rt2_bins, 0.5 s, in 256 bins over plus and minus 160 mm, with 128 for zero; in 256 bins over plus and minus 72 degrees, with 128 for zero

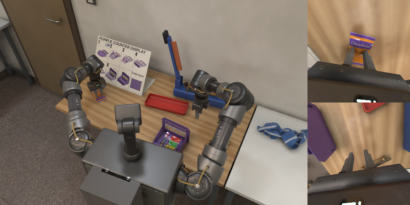R 559 -138 131, 0 0 -100, 99 -16 0, 31. L 592 542 14, 0 0 -100, -80 60 0, 27. Base. Camera -423 -307 1244, 63 28 -72, 38 -92 -3

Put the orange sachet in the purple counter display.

0 128 128 128 128 128 128 184 128 128 128 128 128 128 207 128 128 128
